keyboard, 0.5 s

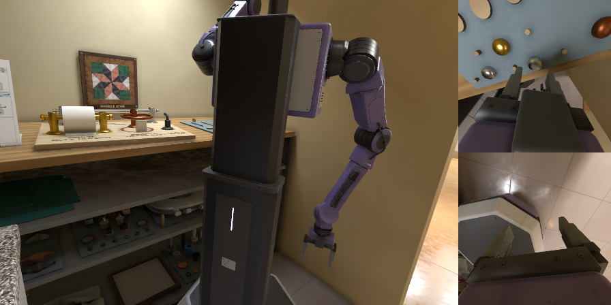R 413 662 841, 0 100 0, 90 0 -43, 94. L 146 152 1263, 0 100 0, 99 0 16, 50. Base. Camera 1082, 2 27 96, 100 -7 0

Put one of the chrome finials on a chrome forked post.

L> f8
